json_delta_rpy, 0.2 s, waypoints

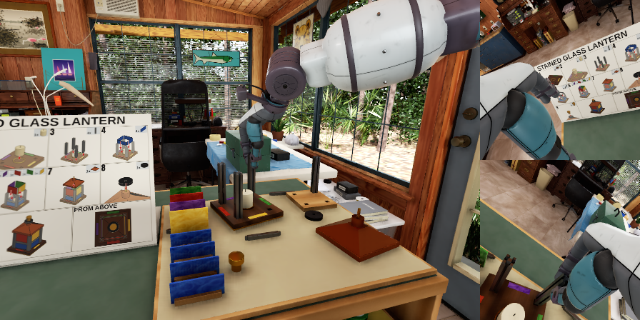R 839 -381 136, 6 -2 -100, 97 -25 6, 1, tips 21 43 153, 24 73 155, 9 55 79. L 739 171 348, 0 0 -100, -100 0 0, 119, tips 22 14 152, 30 -130 154, 6 -130 154. Base. Camera 319 20 311, 79 -55 -26, -57 -82 0

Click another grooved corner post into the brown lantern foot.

{"right": {"position": {"x": 0.0, "y": 0.0, "z": -4.0}, "rotation": {"roll": -0.1, "pitch": 0.1, "yaw": -0.1}, "grip": 0.00, "thumb": {"thumb_x": 3.0, "thumb_y": 13.0, "thumb_z": -4.0}, "index": {"index_x": 2.0, "index_y": -13.1, "index_z": -4.2}, "middle": {"middle_x": 0.0, "middle_y": 0.0, "middle_z": -0.1}}, "left": {"position": {"x": 0.2, "y": 0.2, "z": -0.2}}, "base": {"forward": 0.0, "left": -0.1, "turn_left": 0.0}}
